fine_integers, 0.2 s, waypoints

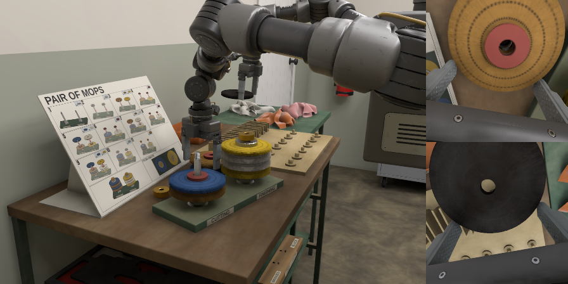R 608 -481 165, 8 -3 -100, -9 -100 3, 107. L 572 -13 45, 0 0 -100, -96 28 0, 107. Camera 93 913 405, 41 -87 -28, -90 -43 0
60792,-48125,16497,31078,-1309,1234,10664,57197,-1299,4468,18845,-25132,-87,10732

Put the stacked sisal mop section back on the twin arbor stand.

60772,-48146,16527,31077,-1309,1258,9707,57222,-1308,5622,18843,-25114,-65,9752
